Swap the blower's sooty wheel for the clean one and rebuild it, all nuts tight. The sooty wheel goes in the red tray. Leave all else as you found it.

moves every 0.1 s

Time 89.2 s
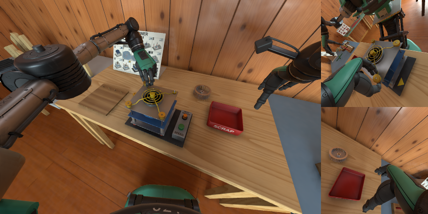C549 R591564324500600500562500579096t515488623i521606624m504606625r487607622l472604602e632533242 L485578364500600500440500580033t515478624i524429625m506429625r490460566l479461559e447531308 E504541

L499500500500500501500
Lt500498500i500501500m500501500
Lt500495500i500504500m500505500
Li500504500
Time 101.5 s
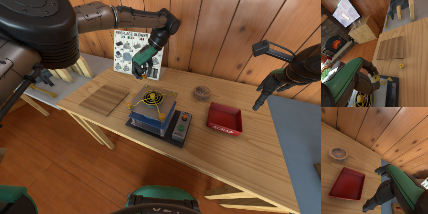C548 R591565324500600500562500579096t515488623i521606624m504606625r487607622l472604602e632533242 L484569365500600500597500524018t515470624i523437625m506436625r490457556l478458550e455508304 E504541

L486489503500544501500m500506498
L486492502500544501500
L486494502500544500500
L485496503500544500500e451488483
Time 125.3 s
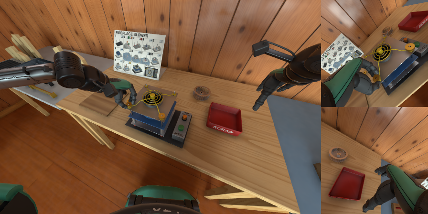C548 R591565324500600500562500579096t515488623i521606624m504606625r487607622l472604602e632532242 L470580329500600499452499412018t516469624i524437625m506435625r490458556l478458551e384523267 E504541

L500499501501449500500
L500499501501447500500
L500500501500445499500e537485544
Re500503500 L500500501500445499500e544481543
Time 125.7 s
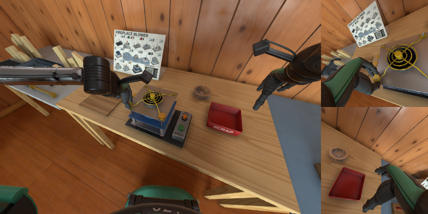C548 R591565324500600500562500579096t515488623i521606624m504606625r487607622l472604602e632532242 L470580330501600500528500404018t516470624i524438625m506436625r490457556l478458551e395518283 E504541

L499500501499445500500t500484495
Re500501500 L500500500499445500500e547481530
L500501500499445500500e549468521
L499500500499445500500e547463512
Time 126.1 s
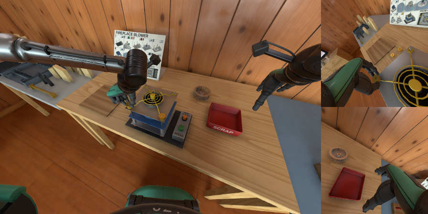C548 R591565324500600500562500579096t515488623i521606624m504606625r487607622l472604602e632533242 L470580330500600501589500455018t513470624i524438625m506436625r490457556l478458551e414509295 E504541

L499500499499449500500t504483495i499506498e539472507
L499500499499469500500
hold
L499500500499498499500t503487496i499506498m500506498
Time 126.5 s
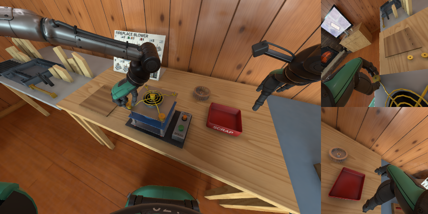C548 R591565324500600500562500579096t515488623i521606624m504606625r487607622l472604602e632533242 L470580330499600501600501501018t514470624i524438625m506436625r490457556l478458551e424502298 E504541

Lt502488497i499505499m500505499
Lt502486496i499506498m500505498
Lt502490498i499504499m500504499
Lt501497499i500501499m500501499
L500500500500501500500t500501500i500499500m500499500
L500500500500502500500t500501500i500499500
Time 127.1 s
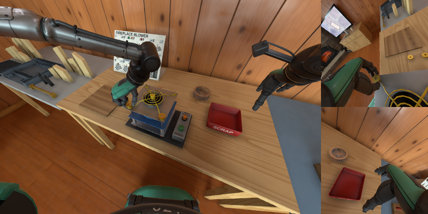C548 R591565324500600500562500579096t515488623i521606624m504606625r487607622l472604602e632533242 L470580330500600500600500501020t514471624i524438625m506435625r490457556l478458551e424502298 E504541

L500500500500504500500t500502500i500498500m500498500
L500500499500510500500t500502500i500497500m500497500
L500500499500519500500t501505500i500493500m500495500r500501502l500501501e494493494
L500499500500534500500t501504500r500502504l501502503
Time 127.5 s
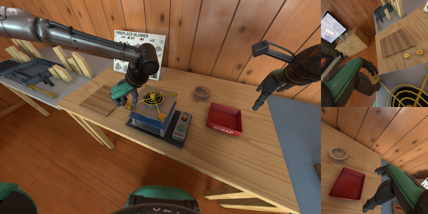C548 R591565324500600500562500579096t515488623i521606624m504606625r487607622l472604602e632533242 L470580330500600500599500485027t514474624i524434625m506432625r490457556l478458551e423501296 E504541

L499499500500548501500r500503505l501502506
L499499499501554501500r500501506l501502504e465498479
L499499499501554500500l500500502
L500499499500554500500r500499503l500500502
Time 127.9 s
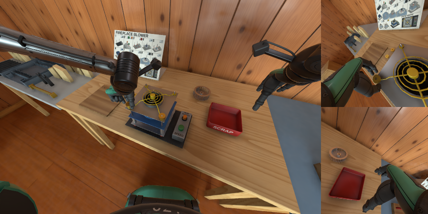C548 R591565324500600500562500579096t515488623i521606624m504606625r487607622l472604602e632533242 L470580330500600500562500421033t515477624i524430625m506429625r490459563l479461556e409500288 E504541

L500500500500555501500r500500502e448526466
L500500500500555500500r500500502l501501502e449540463
L499499500501554500500l500500502
L498499500501550500500r500501501l500500502
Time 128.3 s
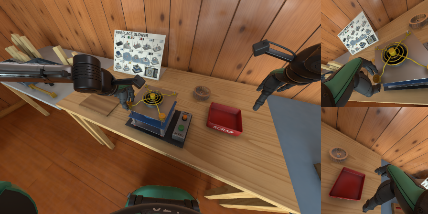C548 R591565324500600500562500579096t515488623i521606624m504606625r487607622l472604602e632533242 L470580330499600499485499401033t515477624i524430625m506429625r490459565l479461559e389514273 E504541

L498500500500546500500
L499500501500543500500
L500499501500542499500
L499499502500542499500
